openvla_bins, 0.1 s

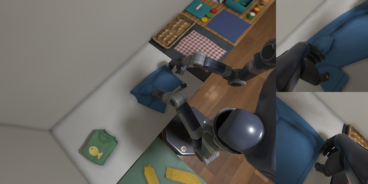R 255 -154 976, 9 39 92, -72 -61 33, 28, tips 15 26 124, 21 68 125, 4 68 125, -13 69 122, -28 71 109. L 142 39 905, 9 39 91, 72 61 -33, 36, tips 15 -21 124, 21 -73 125, 4 -72 126, -13 -73 122, -27 -75 110. Base. Camera 930, -4 -35 -94

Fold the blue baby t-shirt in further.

128 128 128 128 128 128 74 128 129 128 128 128 128 128 128 128 128 128 128 128 128 128 128 129 128 128 128 129 94 128 126 128 128 130 128 128 130 128 128 130 128 128 129 128 128 128 128
